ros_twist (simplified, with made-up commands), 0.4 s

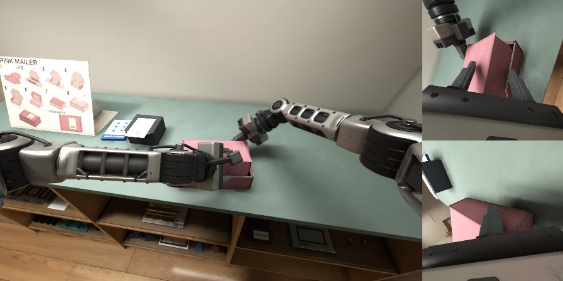R 579 -74 847, 0 71 -70, 0 -70 -71, 0. L 431 -47 908, 55 -54 -64, -76 1 -65, 64. Base. Head 0 44. Camera 122 1 1297, 72 1 -69, 1 -100 0

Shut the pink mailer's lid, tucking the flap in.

right_twist: {linear: {x: 0.000, y: 0.000, z: 0.000}, angular: {x: 0.00, y: 0.00, z: 0.00}}
right_gripper: {position: 0.000}
left_twist: {linear: {x: -0.032, y: 0.001, z: -0.030}, angular: {x: 0.00, y: 0.39, z: 0.00}}
left_gripper: {position: 0.076}
cmd_vel: {linear: {x: 0.000, y: 0.000}, angular: {z: 0.000}}
head: {pan: 0.00, tilt: 0.00}
